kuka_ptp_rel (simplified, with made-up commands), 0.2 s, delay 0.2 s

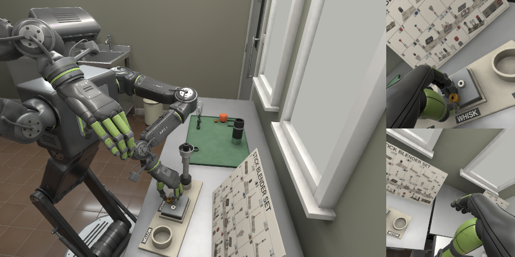R joints 2 137 28 116 120 -62 44, 392 -245 443, 0 0 -100, 100 0 0, 96, tips 15 -12 123, 21 106 124, 4 106 125, -13 107 122, -28 104 102. L joints 84 7 -108 108 46 -92 121, 414 -30 62, 0 0 -100, -97 -23 0, 14, tips 15 -33 124, 24 -62 126, 6 -62 125, -10 -40 65, -22 -39 58. Torso joints 445. Base. Camera 709 -552 721, -32 80 -51, 92 39 3

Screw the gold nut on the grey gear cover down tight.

R: PTP_REL {A1 -0.11, A2 0.03, A3 0.01, A4 -0.08, A5 -0.01, A6 0.04, A7 -0.03}
L: PTP_REL {A1 0.83, A2 2.20, A3 -1.36, A4 1.96, A5 -2.52, A6 5.26, A7 -5.77}
L: GRIP(0.0)
L: SET_thumb({thumb_x 0.7, thumb_y 0.4, thumb_z 0.9})
L: SET_ring({ring_x 0.0, ring_y 0.1, ring_z -1.3})
L: SET_little({little_x 0.3, little_y -0.1, little_z -1.7})
